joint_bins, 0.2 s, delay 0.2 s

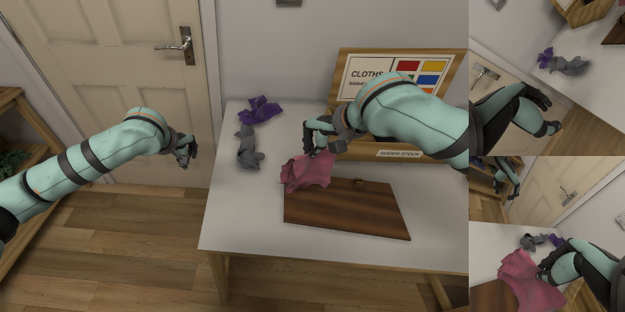R joints 68 58 -45 113 89 -88 61, 523 -129 203, -1 1 -100, 86 51 0, 0, tips 12 29 105, 18 40 105, 3 39 106. L joints 53 52 -40 110 72 -91 71, 544 172 122, -1 0 -100, -97 24 1, 30, tips 13 -18 104, 18 -60 105, 3 -61 105. Torso joints 220. Base. Head 5 38. Camera 159 8 563, 68 7 -73, 9 -100 -1

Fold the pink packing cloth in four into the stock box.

129 129 127 129 127 126 133 0 128 128 128 128 128 128 128 128 128 128 128 128 128 128 128 128 95 128 128 128 128 128 128 128 128 128 128 128 128 128 128 128
